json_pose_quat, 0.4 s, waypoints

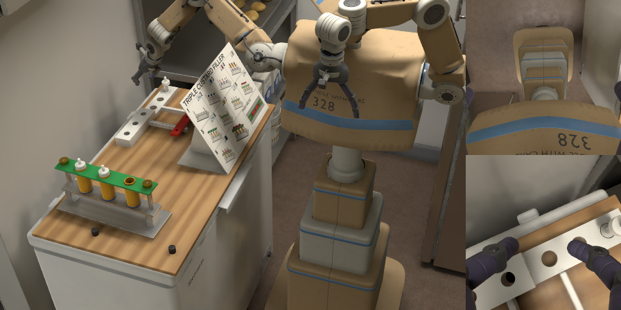R -95 -801 159, -25 -48 -84, -88 47 0, 44, tips 0 -31 146, 0 30 146. L 284 -10 434, 0 0 -100, 0 -100 0, 126, tips 0 75 146, 0 -74 147. Base. Camera 1638 288 1390, -72 -31 -63, -36 93 -5
{"right": {"position": [-0.095, -0.801, 0.159], "rotation": [0.243, 0.495, -0.821, 0.146], "gripper": 0.044, "thumb": [0.000, -0.031, 0.146], "index": [0.000, 0.030, 0.146]}, "left": {"position": [0.284, -0.010, 0.434], "rotation": [0.001, -1.000, 0.000, 0.002], "gripper": 0.126, "thumb": [0.000, 0.075, 0.146], "index": [0.000, -0.074, 0.147]}, "base": [0.000, 0.000, 0.000]}

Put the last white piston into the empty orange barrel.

{"right": {"position": [-0.222, -0.783, 0.129], "rotation": [0.266, 0.362, -0.887, 0.107], "gripper": 0.045}}
